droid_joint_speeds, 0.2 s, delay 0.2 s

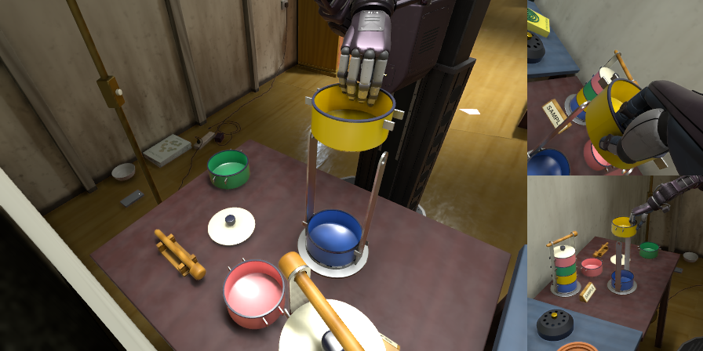R joints 131 -6 -100 81 95 -53 56, 459 238 334, 13 10 -99, 77 62 17, 0, tips 14 33 104, 18 47 106, 4 42 104, -11 40 102, -22 43 91. Torso joints 532. Base. Camera 823 502 564, -39 -63 -67, -81 58 -7

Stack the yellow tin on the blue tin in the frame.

[-0.36, 0.02, 0.08, 0.24, -0.54, -0.10, 0.27, 1.00, 0.000, 0.000, 0.000, 0.000, 0.000, 0.000, 0.000, 0.000, 0.000, 0.000, 0.000, 0.000, 0.000, 0.000, 0.000, 0.003, 0.000, 0.000, 0.00]
